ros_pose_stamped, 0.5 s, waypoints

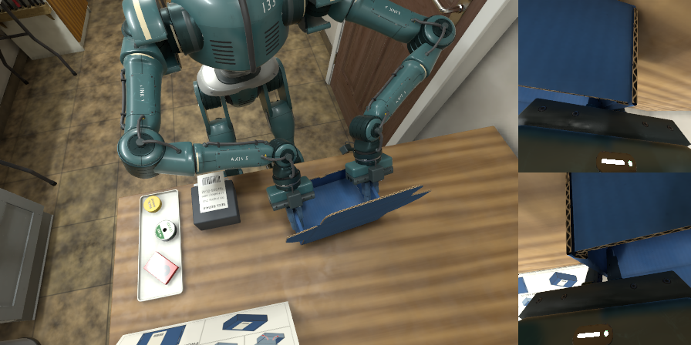R 533 -17 850, 65 -2 -76, 3 100 -1, 9. L 533 209 835, 64 -1 -77, 3 100 1, 9. Base. Camera 691 -132 1544, -44 9 -90, 32 94 -6
right_pose: {position: {x: 0.5331, y: -0.0165, z: 0.8496}, orientation: {x: 0.010, y: 0.938, z: -0.009, w: 0.345}}
right_gripper: {position: 0.0091}
left_pose: {position: {x: 0.5335, y: 0.2085, z: 0.8347}, orientation: {x: 0.014, y: 0.941, z: -0.002, w: 0.338}}
left_gripper: {position: 0.0094}
base: {forward: 0.0000, left: 0.0000, turn_left: 0.000}

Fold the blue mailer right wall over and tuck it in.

right_pose: {position: {x: 0.5334, y: -0.0384, z: 0.8402}, orientation: {x: -0.002, y: 0.939, z: -0.019, w: 0.344}}
right_gripper: {position: 0.0078}
left_pose: {position: {x: 0.5306, y: 0.1893, z: 0.8337}, orientation: {x: 0.016, y: 0.939, z: 0.001, w: 0.343}}
left_gripper: {position: 0.0080}
base: {forward: 0.0002, left: 0.0002, turn_left: 0.000}
